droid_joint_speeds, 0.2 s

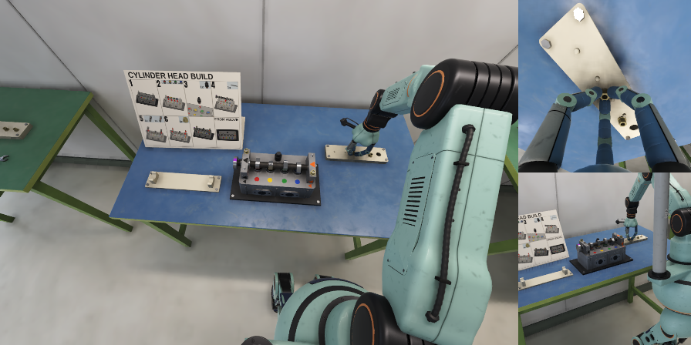R joints 13 51 80 2 42 48, 555 -139 34, -1 0 -100, 46 -89 0, 10, tips 0 -13 148, 11 7 148, -11 7 148. Torso joints 283. Base. Camera 37 215 736, 49 3 -87, 7 -100 0

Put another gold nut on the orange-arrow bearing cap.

[0.00, 0.00, 0.01, 0.00, 0.00, 0.00, 1.00, 0.000, 0.026, -0.015, -0.024, -0.012, -0.025, 0.033, -0.022, -0.025, 0.000, 0.000, 0.000, 0.00]
